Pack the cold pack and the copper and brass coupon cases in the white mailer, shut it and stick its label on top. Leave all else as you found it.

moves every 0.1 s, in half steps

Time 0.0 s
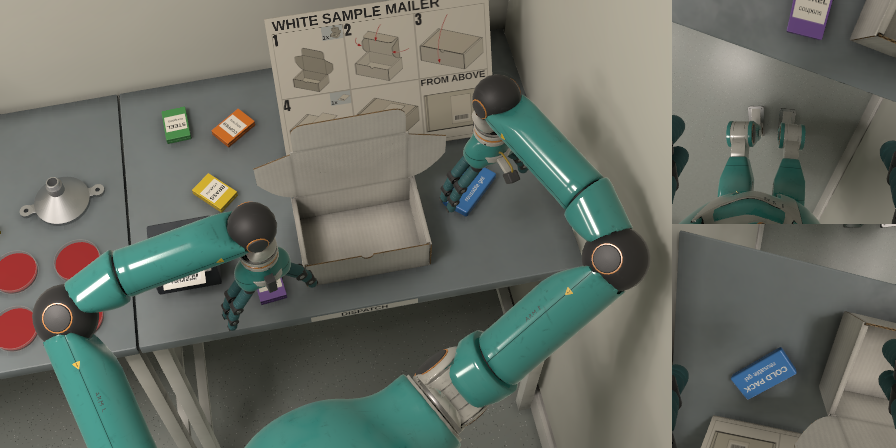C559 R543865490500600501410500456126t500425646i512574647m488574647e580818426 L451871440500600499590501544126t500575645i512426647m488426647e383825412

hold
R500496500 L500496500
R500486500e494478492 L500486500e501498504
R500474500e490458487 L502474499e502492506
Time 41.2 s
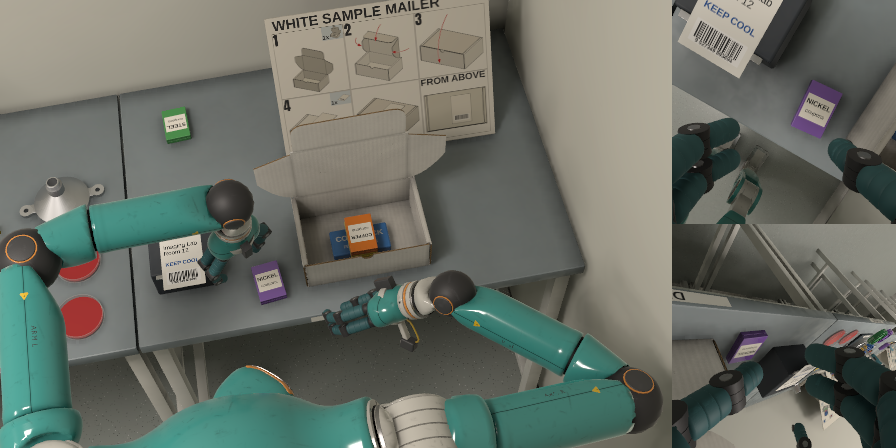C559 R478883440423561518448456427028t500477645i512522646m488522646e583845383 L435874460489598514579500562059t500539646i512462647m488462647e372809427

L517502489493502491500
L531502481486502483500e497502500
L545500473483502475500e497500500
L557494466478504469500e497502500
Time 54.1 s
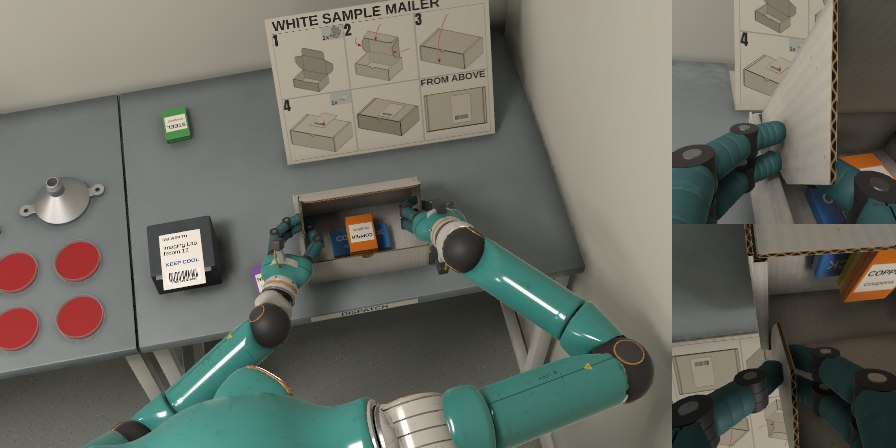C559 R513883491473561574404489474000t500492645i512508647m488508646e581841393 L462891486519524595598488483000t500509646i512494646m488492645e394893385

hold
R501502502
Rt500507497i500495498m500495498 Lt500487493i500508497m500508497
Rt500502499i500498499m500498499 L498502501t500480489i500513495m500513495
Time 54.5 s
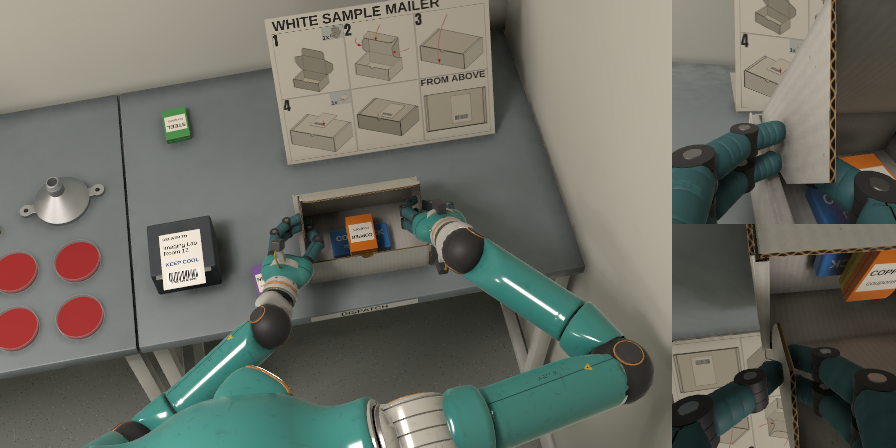C559 R513883491473561575404489474000t500492645i512508647m488508646e581841393 L462891486519523595598489483000t500509646i512494646m488492645e394893385

R500500500t500499500i500501500m500501500 L498504501t500478488i500514494m500514494
Rt500498500i500502500m500502500 Li500514494m500514494
R500496497496498501500t500497500i500504500m500503500 Lt500478487
R503482488482492504500t500496500i500505500m500504500
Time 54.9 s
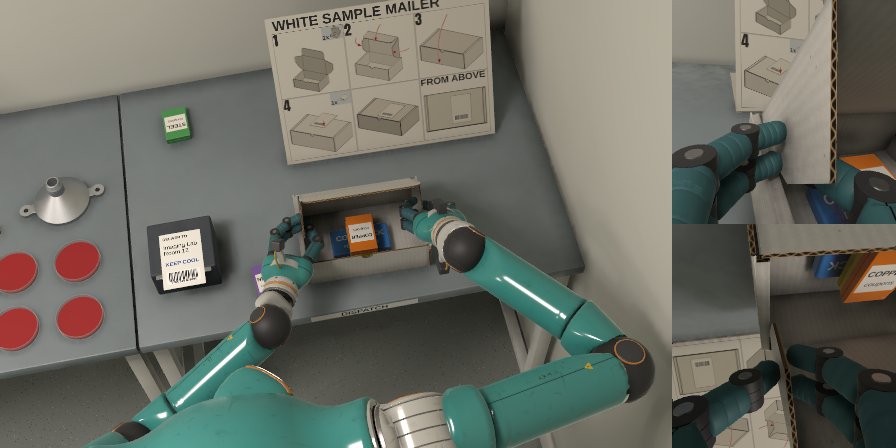C559 R514883490472563572404488473005t500488646i512511647m488511646e581840393 L462891486519523595598489483000t500508646i512494646m488493645e394893385

R508464478468488508500t500487500i500512500m500512500
R514454476462482507500t500479499i500518500m500519500e506416508
R518452481461476502500t500475500i500524500m500525500e499442511
R520452490469464493500e492468522
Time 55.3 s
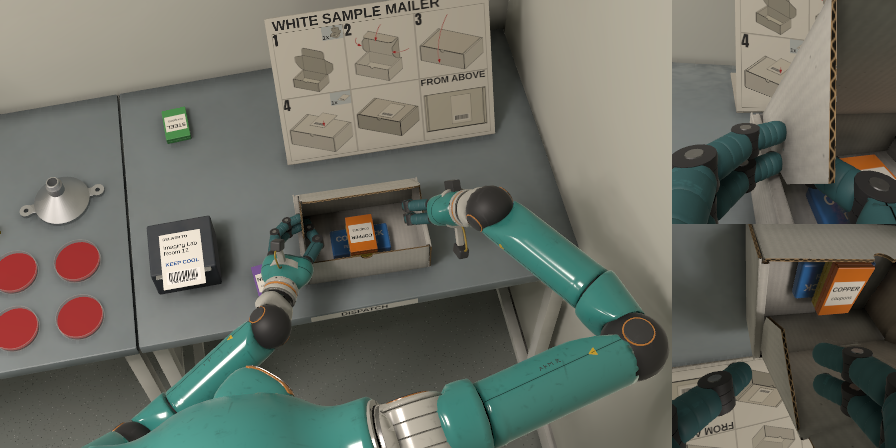C559 R517873485462579549409478464048t500466645i512531647m488531647e583824395 L462891486519523595598489483000t500508646i512494646m488493645e394893385

R523454500485450481500t500491500m500511500
R526462507495442471500
R527460512500438467500
R527462515500438467500
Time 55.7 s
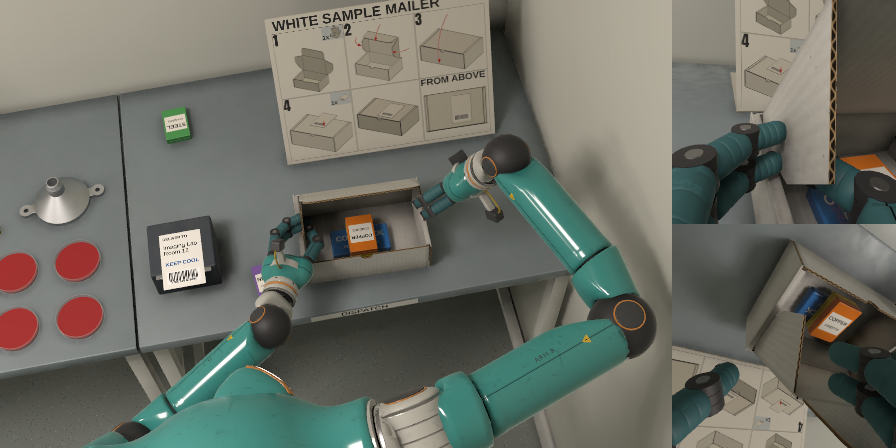C559 R523865487464589529430494429060t500461645i512538647m488538647e580823402 L462891486519523595598489483000t500508646i512494646m488493645e394893385

R522464516500440467500
R516458523504440469500
R506450536509438475500
R491444547512436480500
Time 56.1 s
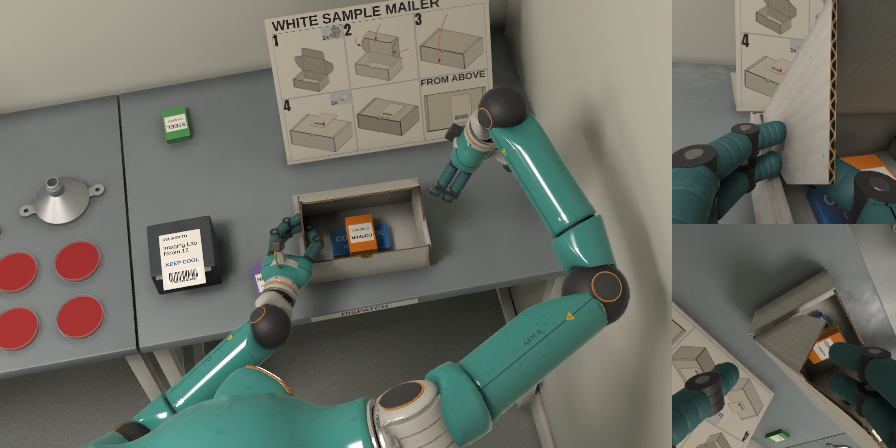C559 R526855493472594518469509405060t500461645i512538647m488538647e572822415 L462891486519523595598489483000t500508646i512494646m488493645e394893385

R470440556513434485500
R443452547514446489500
R409474523509464493500
R389494501506478495500
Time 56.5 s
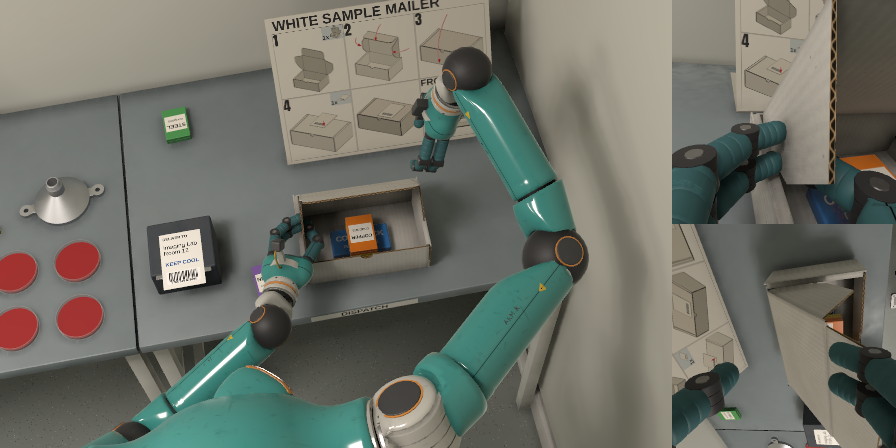C559 R511846500474595515504517402061t500461645i512538647m488538647e559820428 L462891486519523595598489483000t500508646i512494646m488493645e394893385

R380502490506484498500
R380508483504486499500
R380510480503486498500
R400512477503490498500
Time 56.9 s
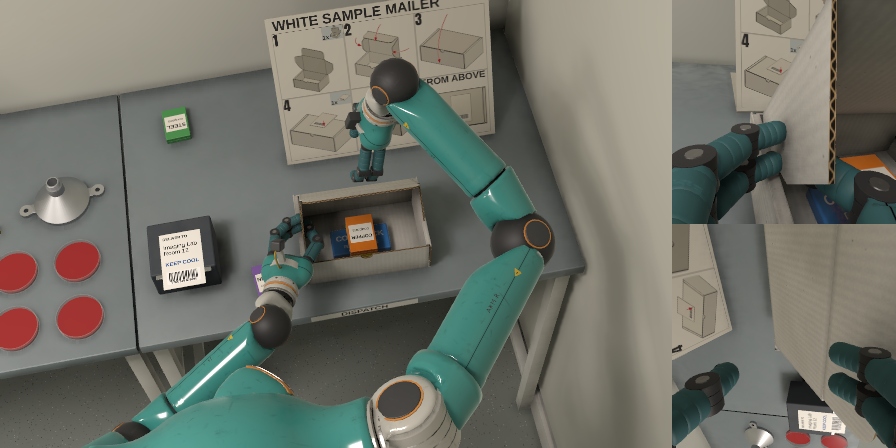C559 R488848497475595516514520403061t500461645i512538647m488538647e549822436 L462891486519523595598489483000t500508646i512494646m488493645e394893385

R435518469503494500500
R472524464500496500500
R495526461497498500500
R504528463
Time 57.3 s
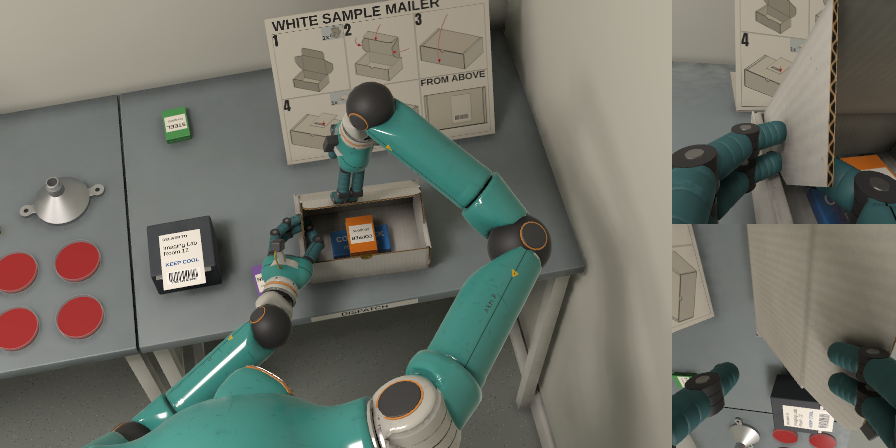C559 R479853489475596516518520404060t500461645i512537647m488538647e548825437 L462891486519523595598489483000t500508646i512494646m488493645e394893385

R507534467496500501500
R506538472494500499500i500503500
R506546478490500497500i500506501
R504552486488500497500i500508501
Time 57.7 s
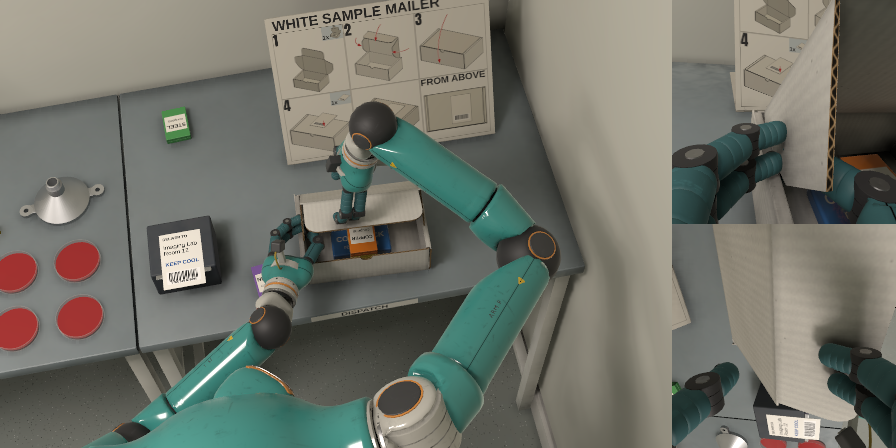C559 R480860483475596511517516403056t500461645i512530645m488538647e551829434 L462891486519523595598489483000t500508646i512495646m488493645e394893384

R505556493483500498500i500511502
R503558500482500496500i500514502
R499556508485500497500i500513502
R498548517489500499500i500509501
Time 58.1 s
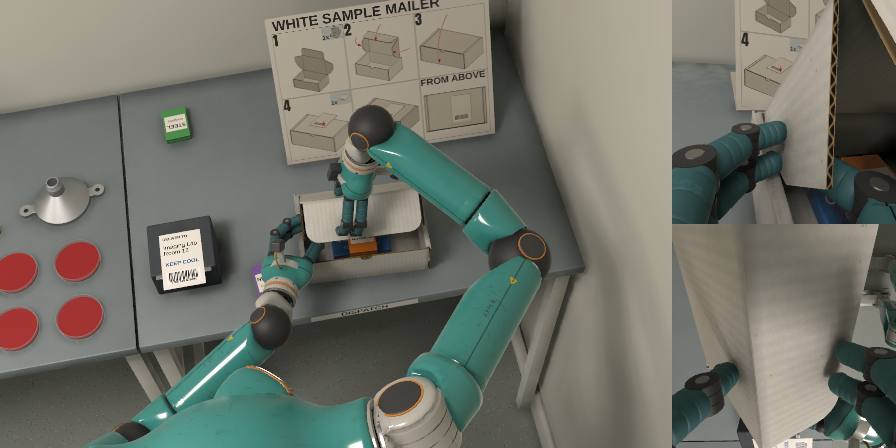C559 R480871484477597500518504402064t500460645i512544647m488538647e549833435 L462891486519523595598489483000t500508646i512494646m488493645e394893385

R497540522492500499500i500504500
R496536524493498498500t500504500i500497500m500498500 L500498503t500488494i500506497m500507497
R494534525493500498500t500507500i500492500m500494500 L500496500t500500499i500501500m500501500
R496526521493500498500 L500494500t500501500i500499500m500498500
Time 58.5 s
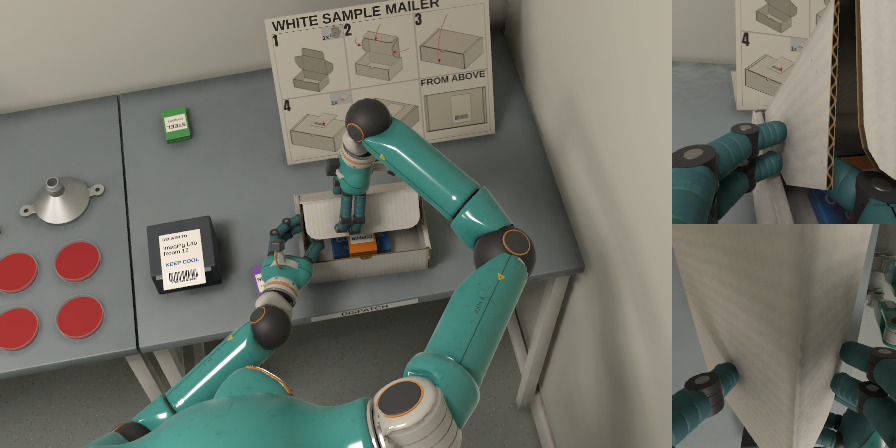C559 R479876488478597495518499402063t500462645i512544647m488539647e544835438 L462891486519524595598489483000t500510646i512494646m488492646e394893384

R499518511t500505500 L501492502t500502500i500497500m500497500
Ri500495499m500493499 L503490488t500503500i500496500m500496500
Rm500495499 L506492462t500508499i500490500m500492500
L510496441t500508499e498518466
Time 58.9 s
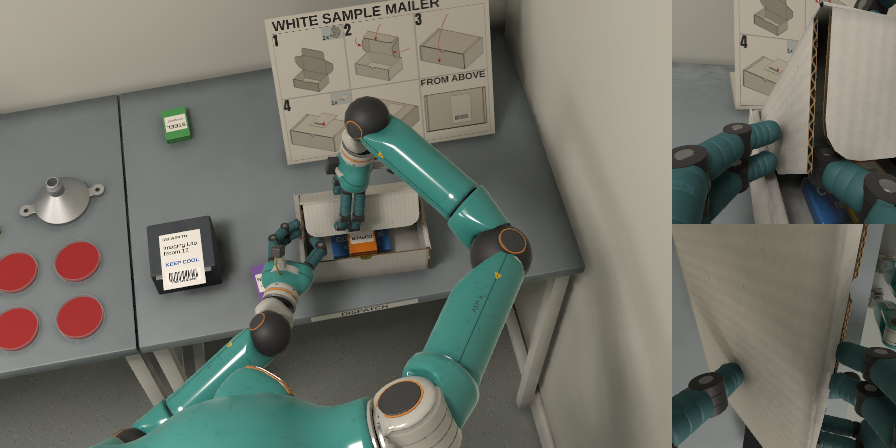C559 R479877489478597494518498402059t500464645i512542647m488538646e542835438 L462889480519523595598489483012t500516646i512487646m488487646e394894382

L511498436m500494501e498518461
Ri500497500m500496500 L494496447500494500500t500502500i500496500
Rt500500501i500499500m500497500 L466496463500484500500
R502518496506500501500t500501500i500497500m500493499 L444494478500478500500
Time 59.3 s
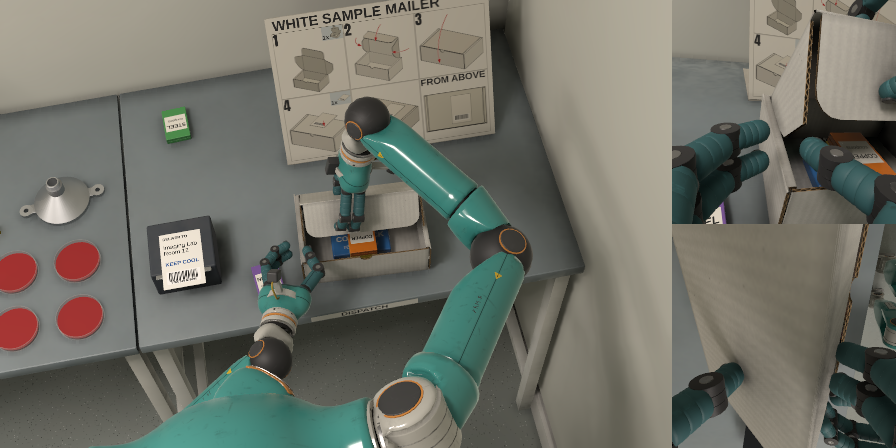C559 R479877489478597495518499402059t500464645i512542647m488538647e542835438 L458888470512523596599488491020t500519645i512482646m488483646e394898374

R506532485522500503500 L433494486500474500500e499510473
R507540477532502505500 L448496492500478500500e498506484
R507544477532502505500 L475498497500488500500
R508544481518500504500m500495500
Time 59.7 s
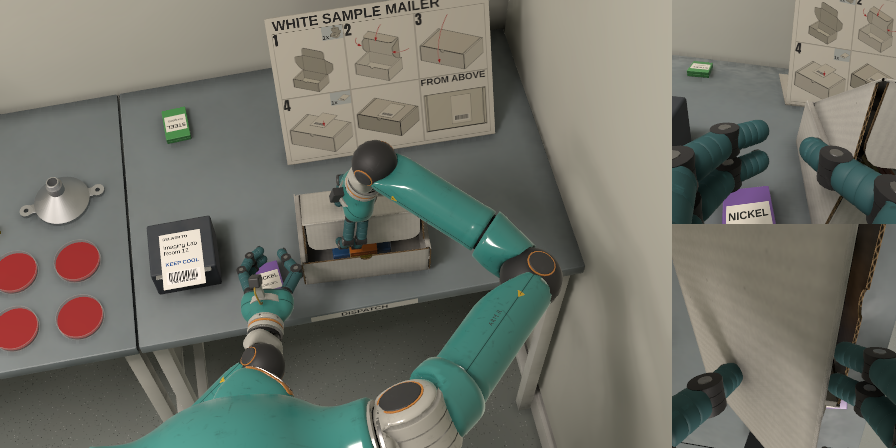C559 R479884485474595517518522404059t500463644i512541647m488537646e553840431 L449887468500523597599488503020t500519645i512482646m488482647e393900369

R506542485499500498500
R505532491490500497500
R503520498
hold
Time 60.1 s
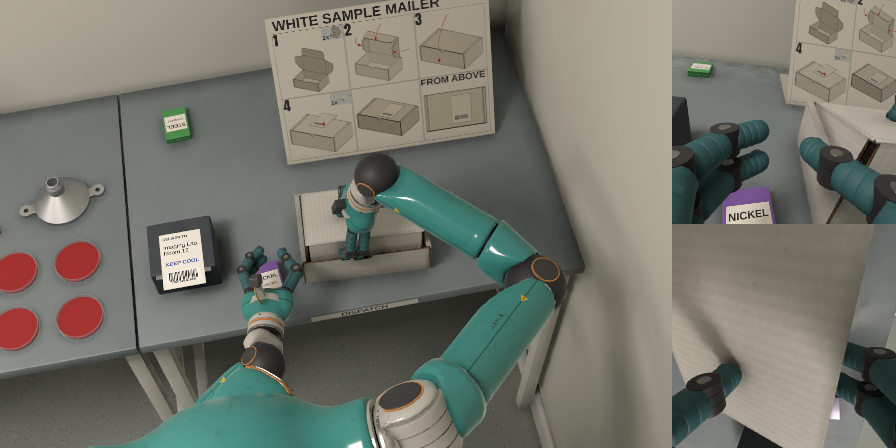C559 R480888483474595515518520404060t500463644i512541647m488538647e555842428 L449887469500523597599489503020t500519645i512482646m488482647e394900369

Rt500505500i500497500m500495499
Rt500507500i500495500m500492499
hold
R503510500493502498500t500509500i500493500m500491499
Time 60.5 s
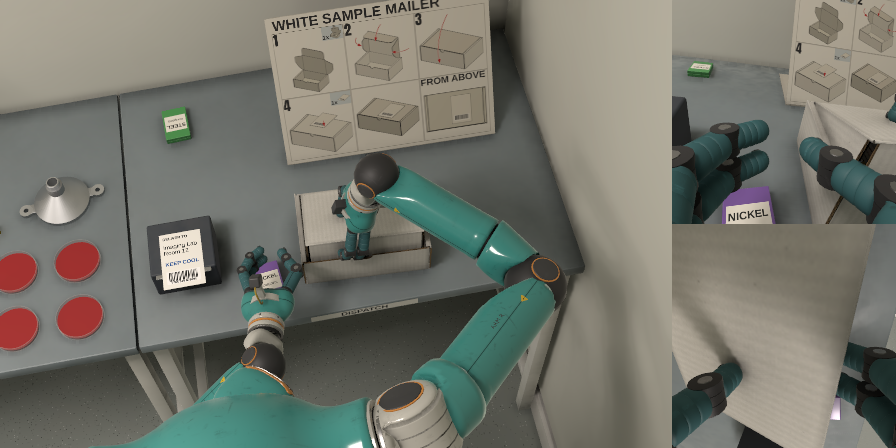C559 R480888483474595515518520404060t500463645i512541647m488538647e555842428 L449887469500523597599489503020t500519645i512482646m488482647e394900369

R503512498479502496500t500510499i500492499m500490499
R505516493465500494500
R504516492462500494500t500507499i500495499m500493499
R504516489465500492500t500501500i500499499m500500499
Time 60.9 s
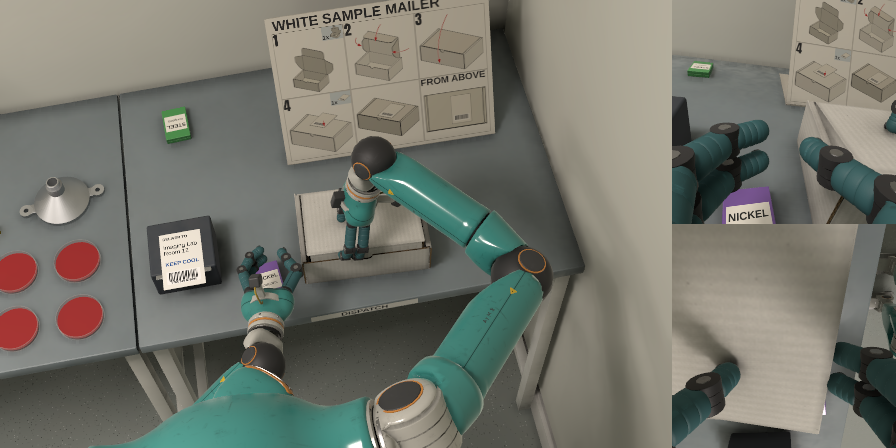C559 R480889481477597496518500402056t500463645i512538646m488535647e550841432 L449888469500523597599489503020t500519645i512482646m488482647e394899369

R504514492469500493500t500495501i500504500m500505500
R502508496476500496500t500494501i500503501m500506501
R500508497482500496500t500491500i500506500m500508500
R502508499488500497500t500491500
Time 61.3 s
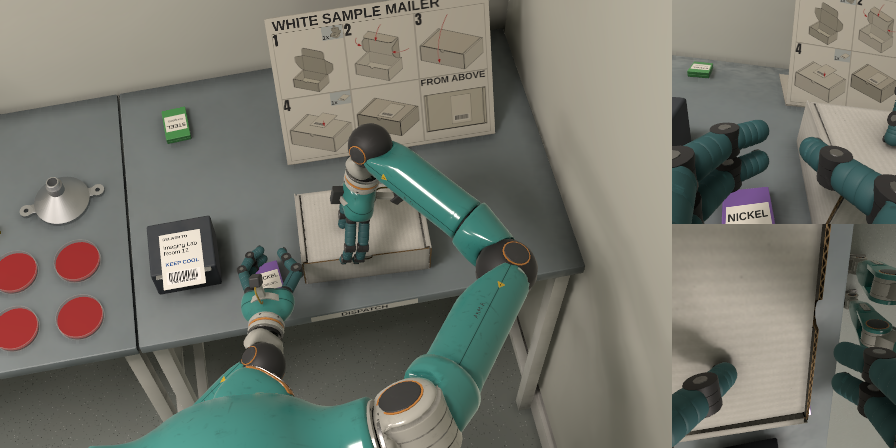C559 R481890480480596482518485403066t500459645i512542647m488542647e545841435 L449887469500523597599489503020t500519645i512482646m488482647e394899370

Ri500503500
Rt500492501
Rt500492501
Rt500491501
R501506502 L494498499501502504500t500505500i500495500m500495500
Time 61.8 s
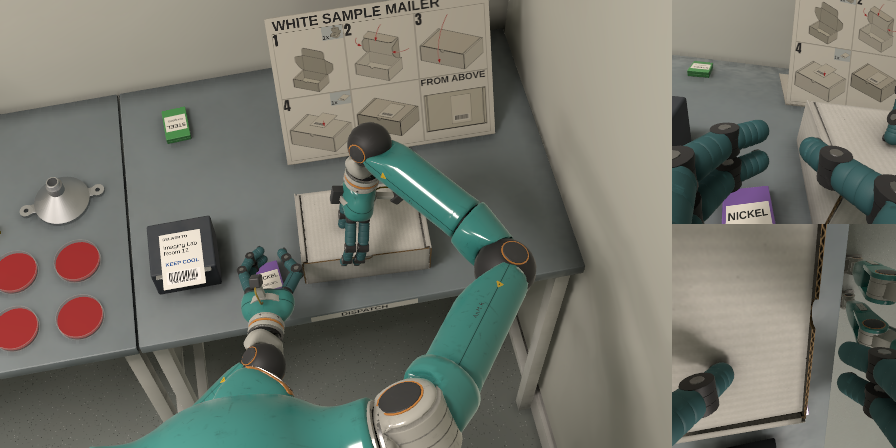C559 R481890479481596481518485403070t500457645i512544647m488544646e544841436 L449887468500523597599489503020t500519645i512482646m488482647e394899369

R508482504t500491500 L467486490499510528500
R521456507t500500501i500496500m500496500 L438476480500518556500e410494515
R553442509506500495500t500511500i500488500m500488500 L422478472503522569500e380484513
R589450509514502492500t500513500i500488500m500488500e556468471 L417494466504522570500m500499500e370474503
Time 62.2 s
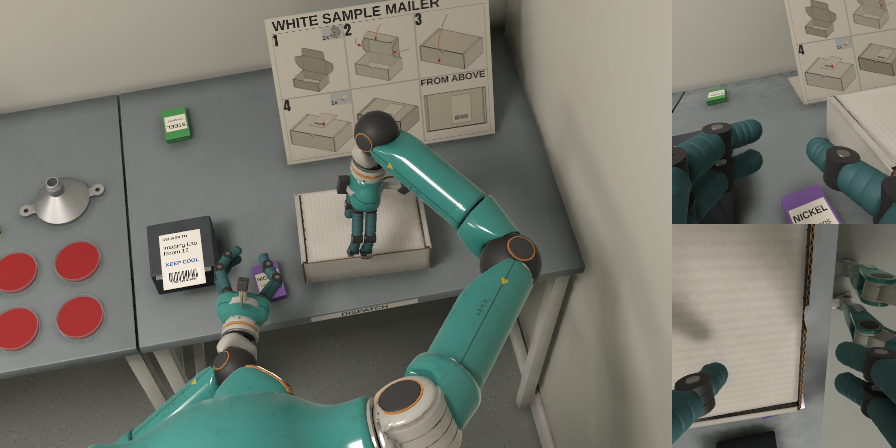C559 R486882480482597483517486403068t500455646i512540647m488540646e548837435 L438884465503523597597523491029t500524645i512477646m488478647e377898372

R609466509518504491500t500511499i500488500m500488500 L418506463504522570500e370466493
R614484509518504491500t500512500i500488500m500488500 L419512465504522570500e372458486
R616492508518502491500t500512500i500488500m500488500 L420516463506522569500e377446480
R616496508517502489500t500512500i500495500m500495500 L422520459507520571500e383438475
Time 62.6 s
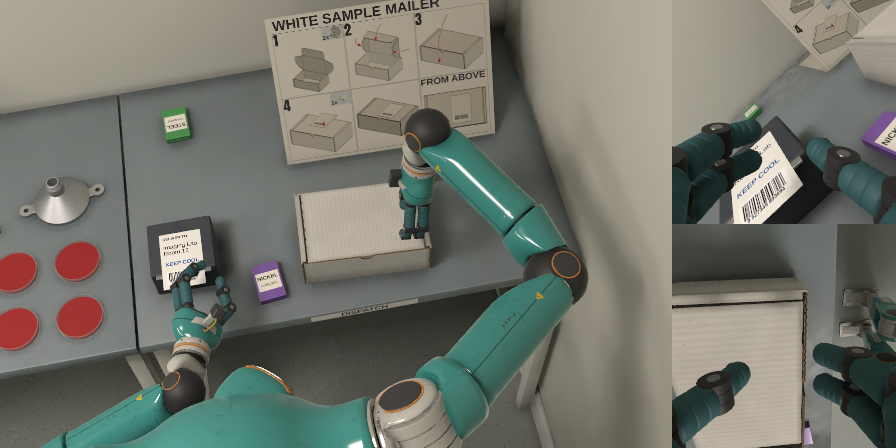C559 R511877483488599496514498401038t500470646i512525647m488526647e563831425 L420886457509521597570569479030t500524645i512477646m488477647e349889369

R616500508517504489500t500506500i500495500m500495500 L427522453509520569500e396434468
R616504508518504491500i500499500m500499500 L433526453509520569500e409434465
R616504508520502490500t500505498i500494499m500495499 L452534474509520569500e438444483
R606504508518502491500t500502500i500498500m500498500 L476536499509518564500e468462505
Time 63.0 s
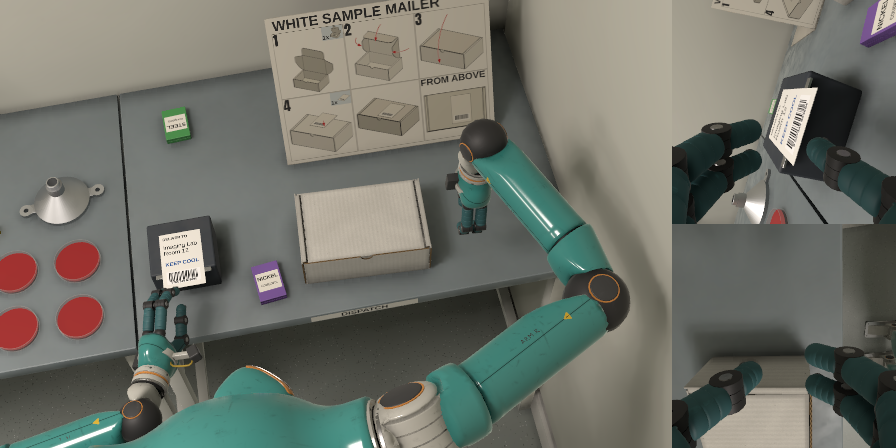C559 R536878484496599510512511401027t500477645i512521647m488522646e574825412 L406891448513520597522595478030t500524645i512477646m488477647e330875363

R566502507511502494500t500507498i500495499m500495499 L491524507507512541500e487480510
R524502501t500500501i500500501m500500501 L497510502501504514500e497494505
Ri500501500 Le501500502
L500500500
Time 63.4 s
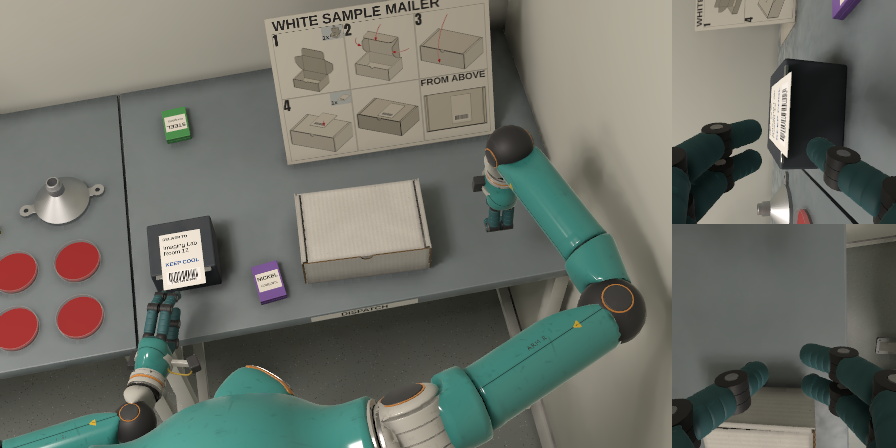C559 R545878485498599515512515402022t500480645i512519647m488520647e577822408 L405895449515519597503598480030t500524645i512477646m488477647e328873364

L501502504
L510510523
L516514540
L513514543
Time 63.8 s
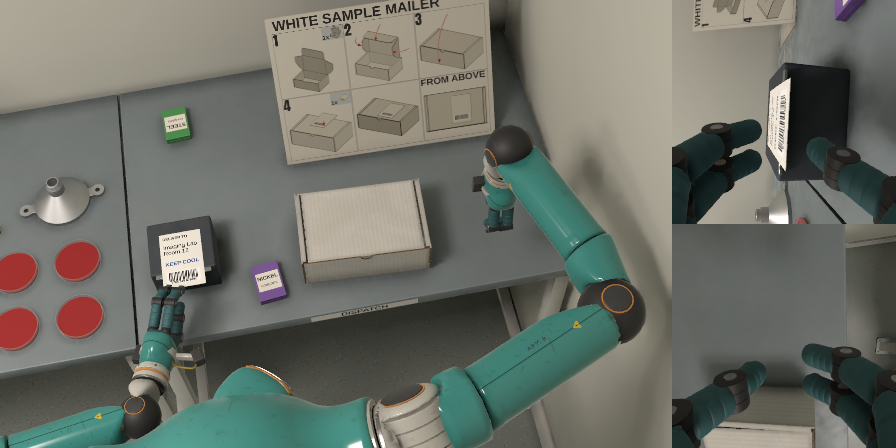C559 R545878485498599515512515402024t500479646i512520646m488520647e577822408 L407896453515519597503598480030t500524645i512477646m488477647e330874367

L508510537
L505506529e509498524
L503504523
L501502514
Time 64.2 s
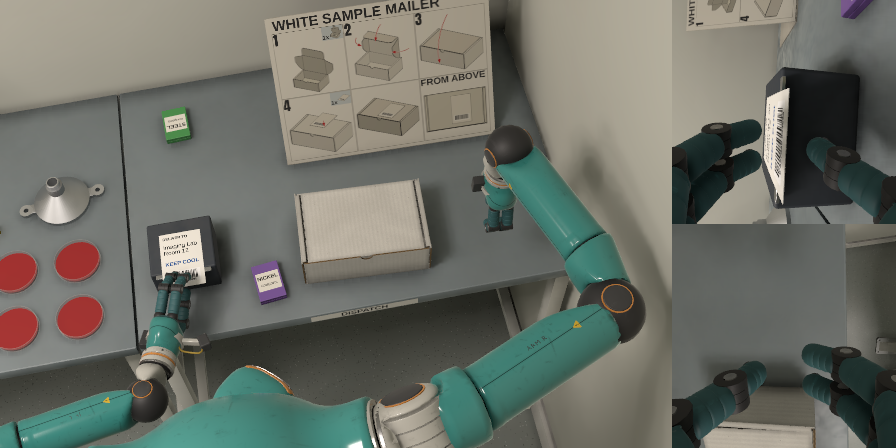C559 R545878485498599515512515402024t500479646i512520646m488520647e577822408 L408898460515519597503598480030t500524645i512477646m488477647e333875372

L501502504
R500500500
Lt500496500i500503500m500504500
L500500500t500495500i500504500m500505500
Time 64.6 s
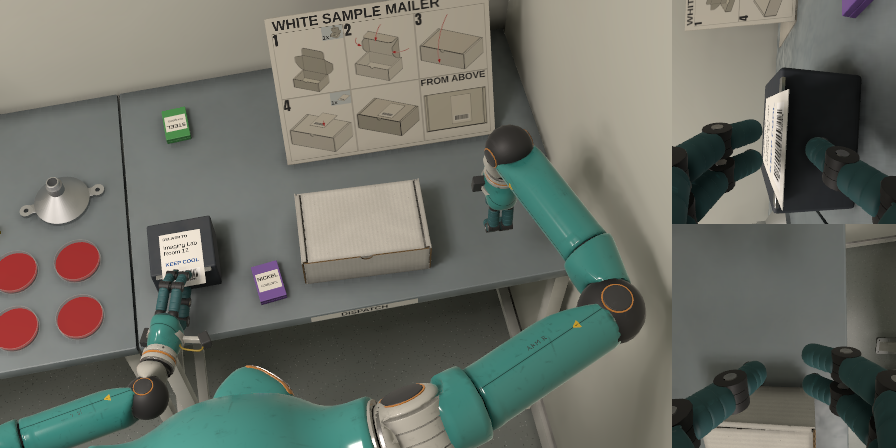C559 R545878485498599515512515402024t500479646i512520646m488520647e577822408 L408898461515519597503598480027t500522645i512478646m488479647e333875373

Lm500505500
Lt500495500i500504500m500505500
Lt500495500i500504500m500505500
Li500504500m500505500
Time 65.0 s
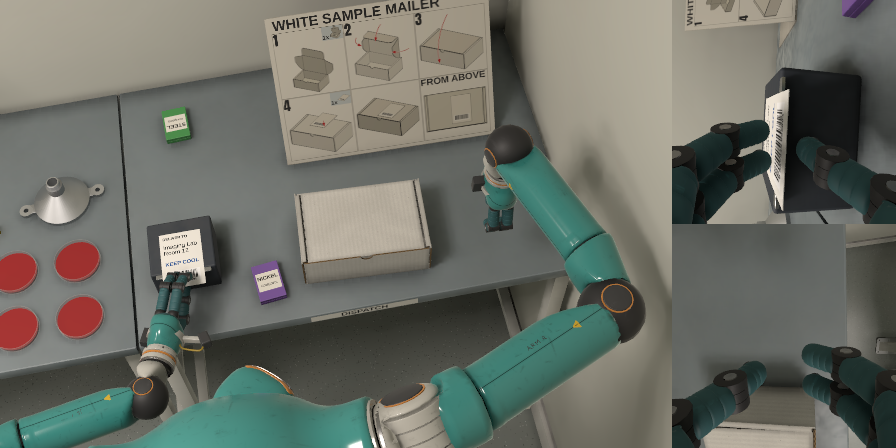C559 R545878485498599515512515402024t500479646i512520646m488520647e577822408 L408898461515519597503598480015t500516645i512483646m488485647e333875373

Lt500495500i500504500m500505500
Lt500496500i500504500m500505500
Lt500495500i500504500m500505500
Lt500495500i500504500m500505500
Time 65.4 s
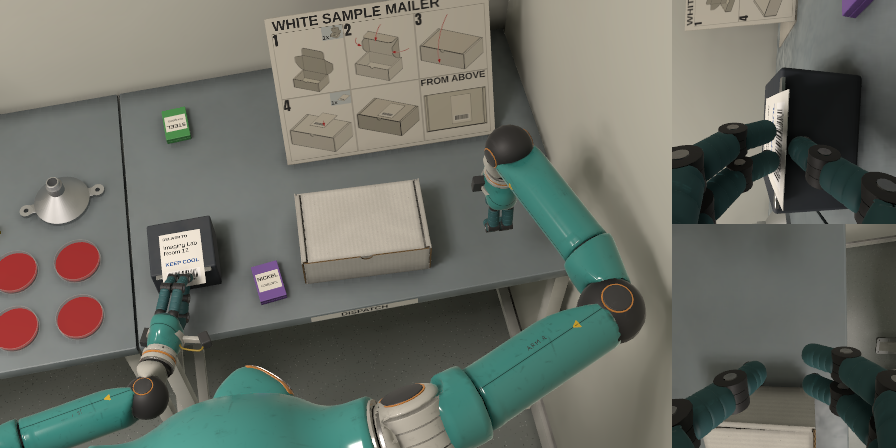C559 R545878485498599515512515402024t500479646i512520646m488520647e577822408 L408898461515519597503598480005t500511645i512487646m488490647e333875373

Lt500495500i500504500m500505500
Lt500495500i500504500m500501499
Li500504500m500500499
Li500504500
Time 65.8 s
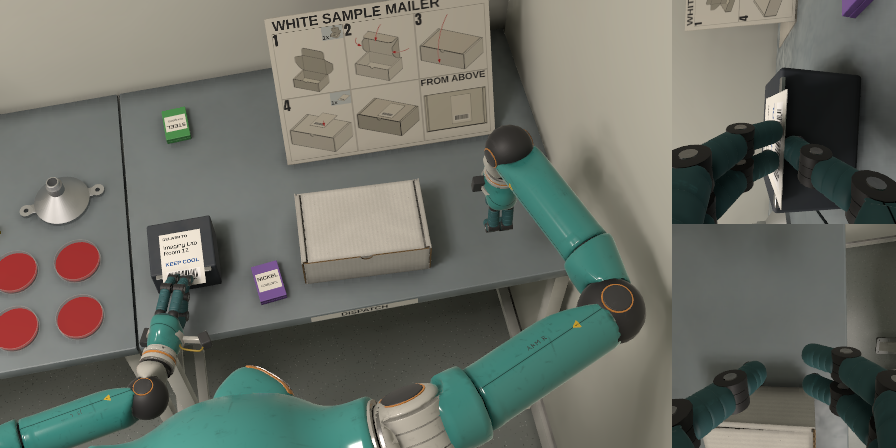C559 R545878485498599515512515402024t500479646i512520646m488520647e577822408 L408898461515519597503598480000t500507646i512491647m488490647e333875373

Lt500499500i500502500
Lt500497498i500502499m500504498
Lt500496498
R495498504500496500500 L500500500m500504499
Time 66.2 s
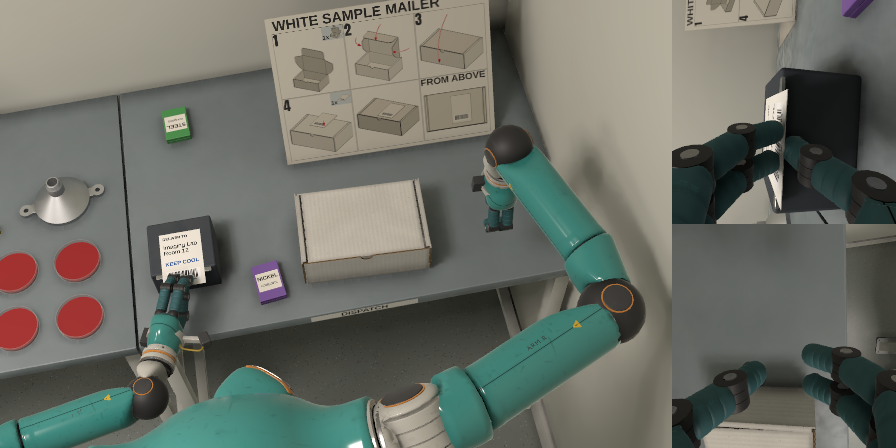C559 R545878485498599515512515402024t500479646i512520646m488520647e577822408 L408898461515519597503598480000t500507645i512492646m488490646e333875373

R469492519499472496500 L503496490
R442488536497446492500 L504490479
R427484542495432491500 L505488471
R425482541495430491500 L502484470i500502499
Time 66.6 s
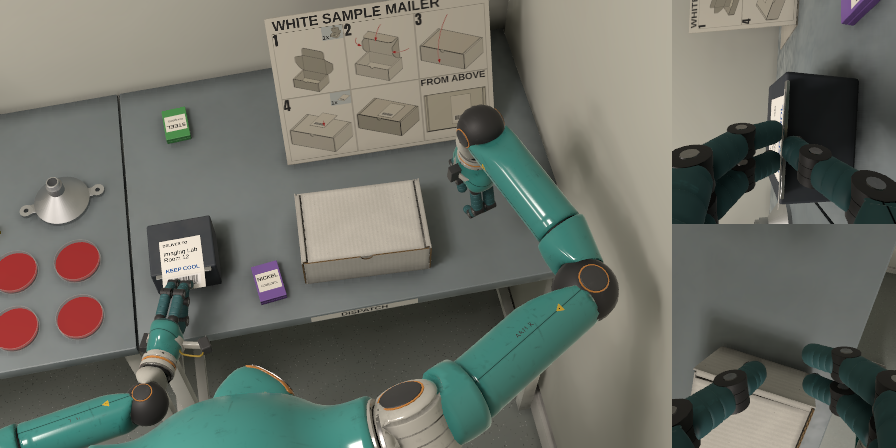C559 R533875493499599511550511414024t500479646i512520646m488520647e570826418 L409896457515520597504598480000t500507645i512492646m488492647e333875371

R427482542497432492500 L505474471
R425486544495430494500 L508464465m500502499e491492495
R427488542496430495500 L508458461e490490497
R424490542496432495500 L510454467
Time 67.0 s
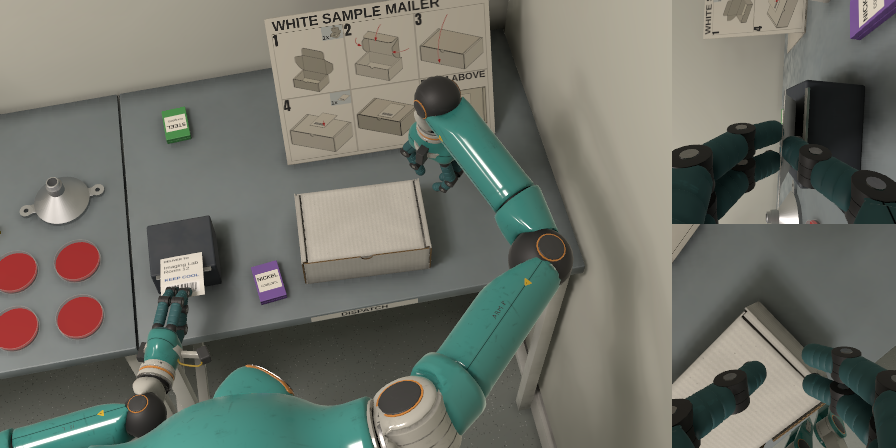C559 R517872502499600507587504450024t500479646i512520646m488520647e555827431 L411888449515520597503598480000t500506645i512492646m488492646e331874369

R424496539496432495500 L522444506497502500500
R422500536496430498500 L540434548497502500500
R423516528496430498500 L558446571497502500500e554496598
R429528520496436498500 L573468577494502499500e568498599
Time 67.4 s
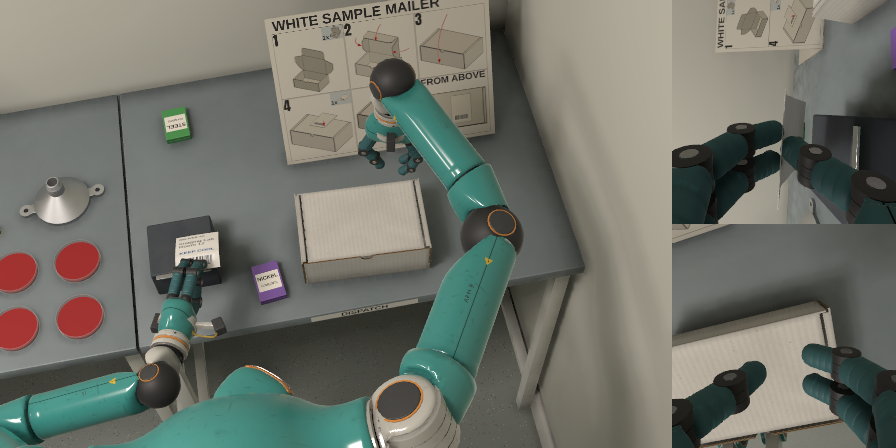C559 R500873509500600503600500500024t500479646i512520646m488520647e538826441 L420876459516522596503597477000t500506645i512492646m488492646e337873383

R456520509499460498500 L585480576494502499500e582500591
R484504502500486500500 L590482569496502498500e589500580
R502500499 L595490563496502498500e593498570
L598494557494502499500e597496561
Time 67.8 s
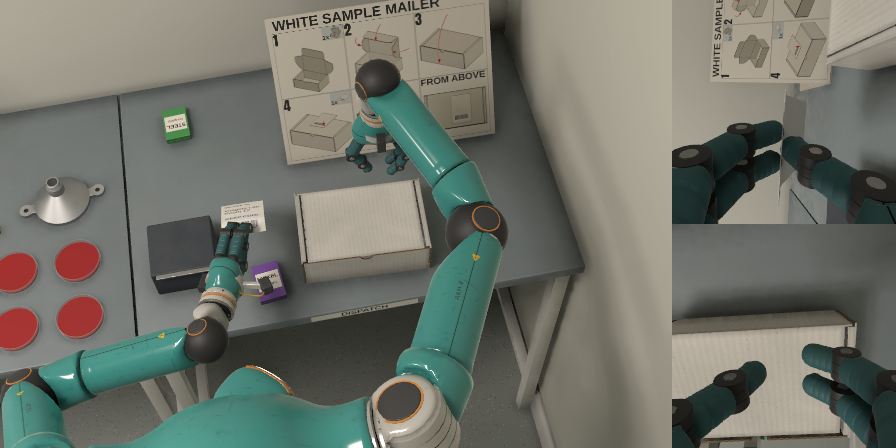C559 R496875510500600502599500512024t500479646i512520646m488520647e533827444 L441874474517525595504596474000t500506645i512492646m488492646e356873400

L604494551496502501500e600490553
R500502500500500500500 L606498544494502499500e601488545
L608500537e604486538
L610502530496502498500e605484530
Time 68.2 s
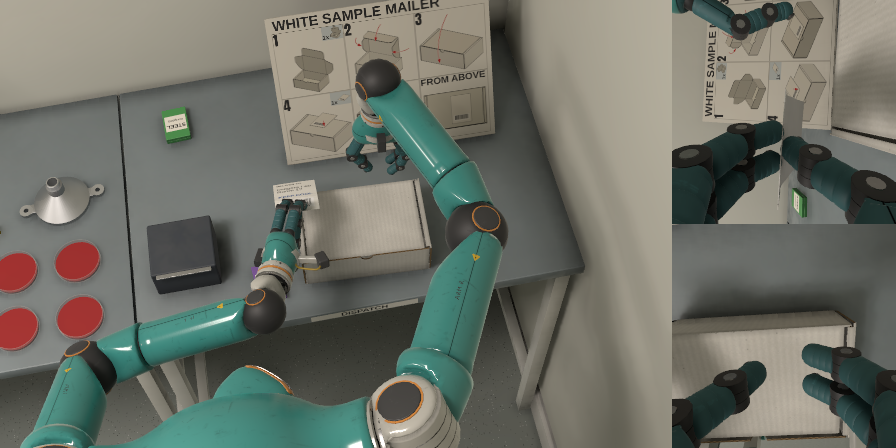C559 R496875510500600502599500512024t500479646i512520646m488520647e533827443 L464873483518528594504596471000t500506645i512492646m488492646e379870410

L611502522494502499500e606482521
L612504514494502499500e605480511
L611516502494502499500e604482500
L600524495e592486491
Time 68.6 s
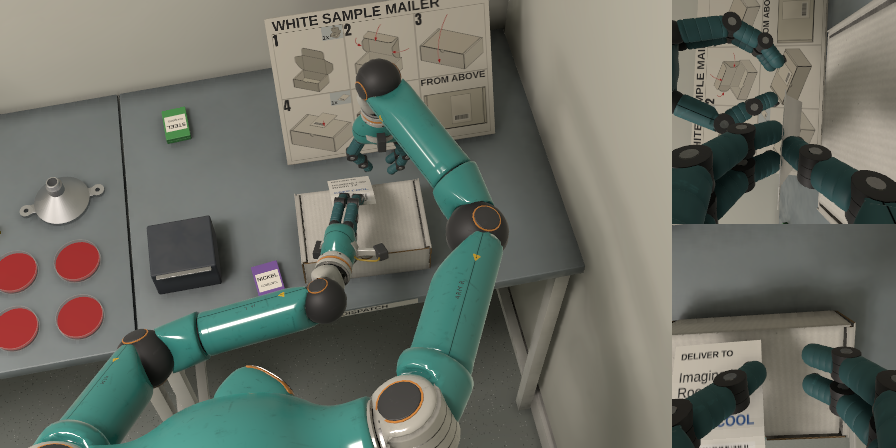C559 R496875510500600502599500512024t500479646i512520646m488520647e533827443 L488875485519532593504594467000t500506645i512492646m488492646e403866413

L560518496497502500500i500503499m500501500e554492491
L519508498
hold
hold
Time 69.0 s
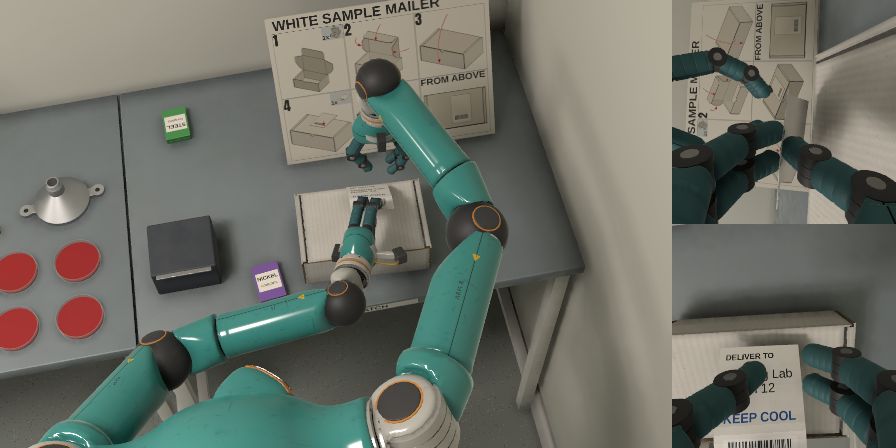C559 R496875510500600502599500512024t500479646i512520646m488520647e533827443 L493877485520532593504594466000t500506645i512492646m488491647e410865412

hold
hold
L500498500
hold
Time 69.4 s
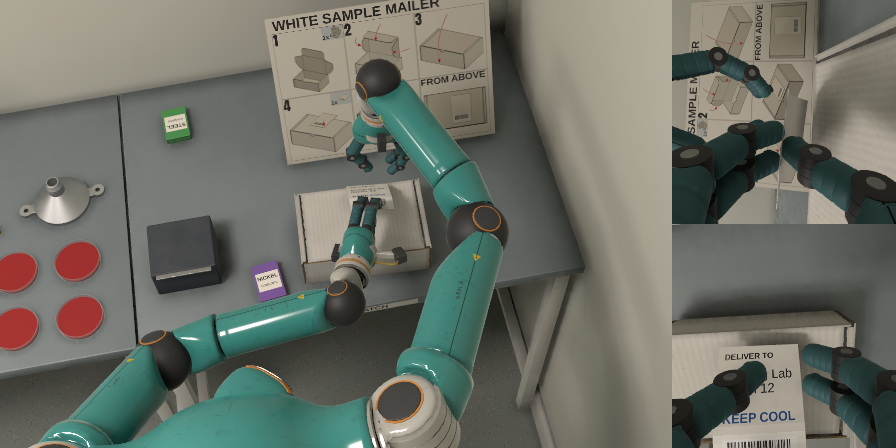C559 R496875510500600502599500512024t500479646i512520646m488520647e533827443 L493877485520532592504594466000t500506645i512492646m488491647e410865412

hold
L502500499
hold
hold
R494518492 L504518499
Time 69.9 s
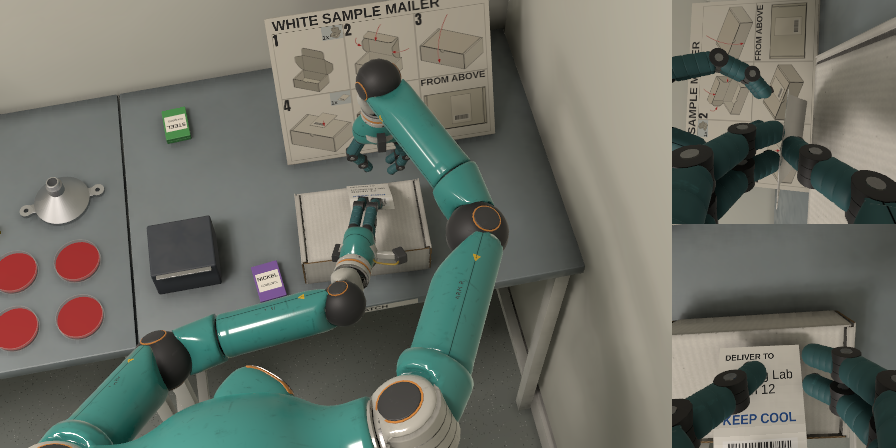C559 R496875510500600502599500511024t500479646i512520646m488520647e533827443 L494877484520532593504594466000t500506645i512492646m488491647e410865412

R488538484 L509534495500498500500
R487548480 L509540488
R487544480 L504534486
R486542483 L500534487
